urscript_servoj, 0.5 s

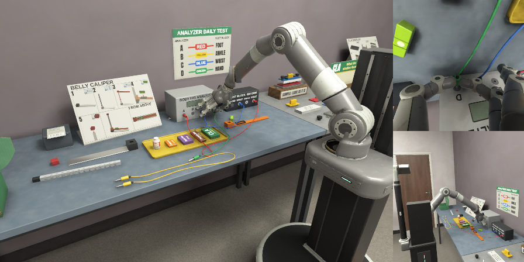R joints 73 41 -17 88 33 32 -122, 166 -738 45, 18 -46 -87, 98 0 20, 6, tips 0 -18 159, 30 95 176, 0 11 161, -30 95 176. Torso joints 664. Base. Camera 933 467 604, -43 -79 -43, -88 48 -1
servoj([1.2772, 0.7243, -0.2903, 1.5387, 0.5800, 0.5649, -2.1231])
rq_move(246)
set_thumb([0.000, -0.018, 0.159])
set_index([0.030, 0.095, 0.176])
set_middle([0.000, 0.011, 0.161])
set_ring([-0.030, 0.095, 0.176])
set_torso([0.664])
set_base([0.000, 0.000, 0.0000])

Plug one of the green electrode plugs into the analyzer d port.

servoj([1.3282, 0.7545, -0.2482, 1.4753, 0.5635, 0.6124, -2.2006])
rq_move(255)
set_thumb([0.000, -0.002, 0.148])
set_index([0.030, 0.096, 0.176])
set_middle([0.000, -0.012, 0.145])
set_ring([-0.030, 0.094, 0.176])
set_base([0.000, 0.000, -0.0005])
